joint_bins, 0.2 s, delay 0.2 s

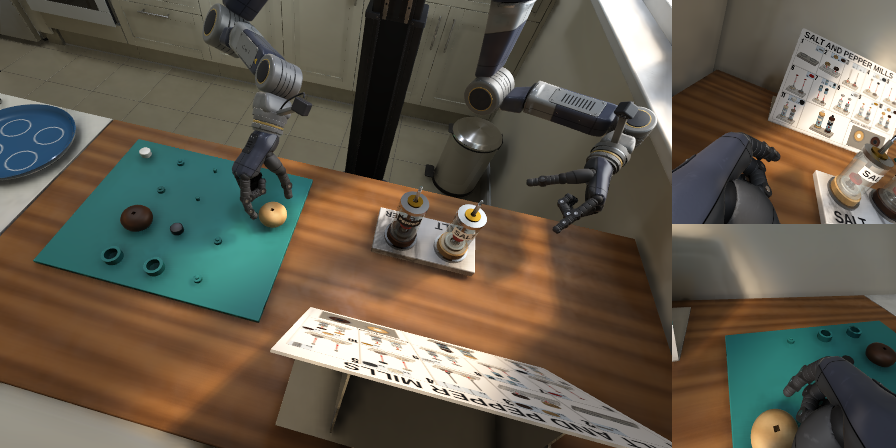R joints 59 37 -94 102 4 -66 92, 529 -144 909, 27 39 -88, 81 -58 0, 46, tips 15 5 124, 15 88 125, 7 43 74, -10 40 66, -22 39 59. L joints 79 15 -18 84 71 -93 -12, 403 390 951, 30 -81 -50, -94 -34 0, 72, tips 15 12 123, 15 -106 124, 6 -44 74, -10 -40 66, -22 -39 59. Torso joints 652. Base. Camera 928 48 1463, -57 -8 -82, -24 97 7

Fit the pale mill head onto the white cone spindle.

131 123 123 121 122 136 129 122 128 128 128 128 128 128 128 128 128 128 128 128 128 128 128 128 128 128 128 128 128 128 191 128 128 128 128 128 128 128 128 128 128 128 128 128 128 128 128 128 128 128
